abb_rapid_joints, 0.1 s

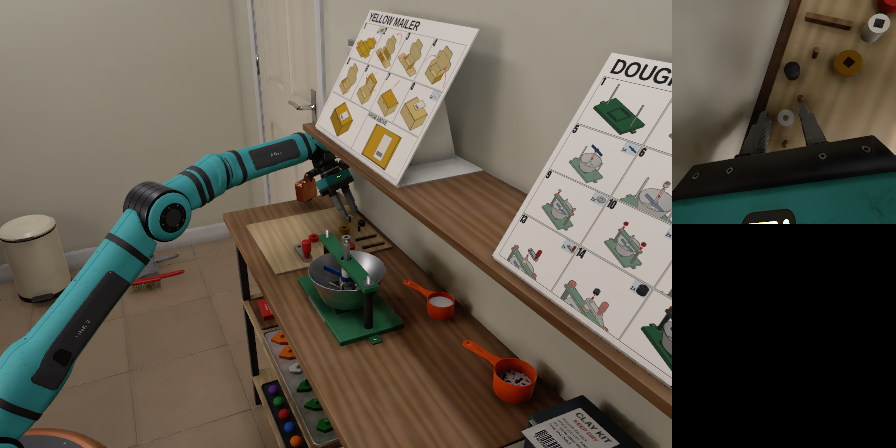R joints -35 49 44 -31 86 -90, 979 500 28, 31 -41 -86, -80 -60 0, 39. Base. Camera 557 -900 722, 23 86 -45, 96 -27 -2
MoveAbsJ [-34.9,49.4,43.8,-31.2,85.9,-89.5], vmax, fine, tool0;
g_MoveTo 39.1;
Set_base [0.0,0.0,0.0];

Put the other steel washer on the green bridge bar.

MoveAbsJ [-34.8,49.4,44.2,-31.3,85.4,-89.4], vmax, fine, tool0;
Set_base [-0.1,-0.2,0.0];
